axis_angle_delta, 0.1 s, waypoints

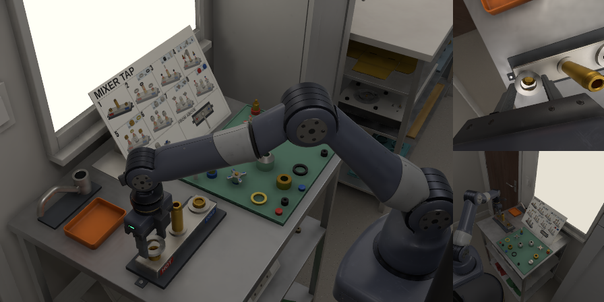R 499 397 937, 0 0 -100, 14 -99 1, 54. Base. Camera -145 928 1917, 48 -59 -65, -77 -64 1

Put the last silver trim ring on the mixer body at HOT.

position: 0.0 0.0 -0.7; rotation: 0.47 -0.88 0.10 0.2; gripper: 4.3
base: 0.1 0.0 0.0
